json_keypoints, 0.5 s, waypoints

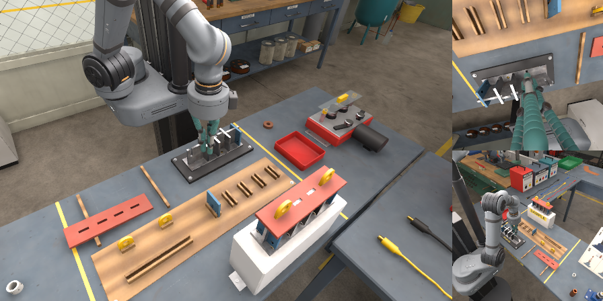R -1 412 73, 0 -1 -100, 86 50 0, 8. Base. Camera 304 847 595, -46 -53 -71, -79 61 6
{"arm": {"points": [-0.5, 413.0, 193.3, -12.7, 405.2, 73.3, 11.5, 419.3, 73.2]}, "base": [0.0, 0.0, 0.000]}

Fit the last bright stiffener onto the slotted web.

{"arm": {"points": [-0.7, 412.6, 190.6, -9.8, 407.1, 70.6, 7.7, 417.1, 70.5]}, "base": [0.4, 0.0, 0.000]}
